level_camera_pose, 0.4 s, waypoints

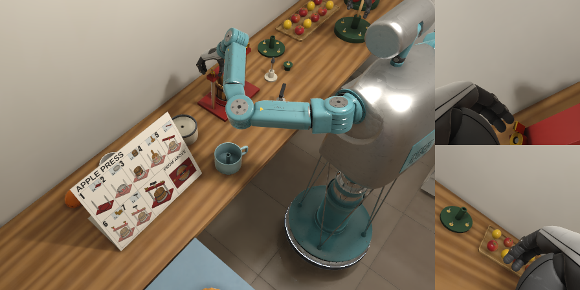R 597 907 1402, 0 100 0, -58 0 81, 70, tips 15 4 124, 21 89 125, 4 89 125. L -37 984 1107, 0 100 0, 93 0 -38, 51, tips 15 -13 125, 21 -79 126, 4 -78 126. Base. Camera 1221, -1 80 60, 100 2 0
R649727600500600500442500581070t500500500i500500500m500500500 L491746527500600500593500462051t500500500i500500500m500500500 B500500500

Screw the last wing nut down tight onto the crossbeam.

R649727600500600500442500581071t500499499 L491746527500600500579500439023t500484500i500514500m500514500
